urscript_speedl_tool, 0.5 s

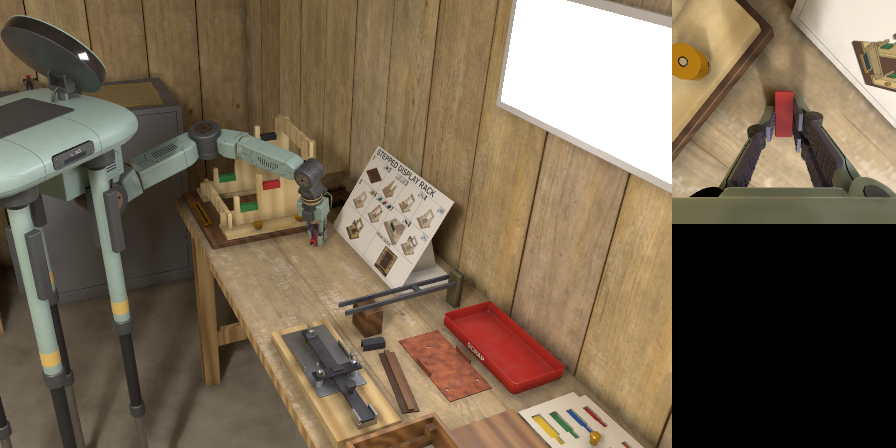R -22 1027 1783, 10 97 23, 92 0 -39, 22. Base. Camera 1051, 2 48 88, 100 -4 0

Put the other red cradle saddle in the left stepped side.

speedl(in_tool([0.005, 0.000, -0.019, 0.00, 0.00, 0.00]), a=5)
rq_move(228)
set_base([0.000, 0.000, 0.000])
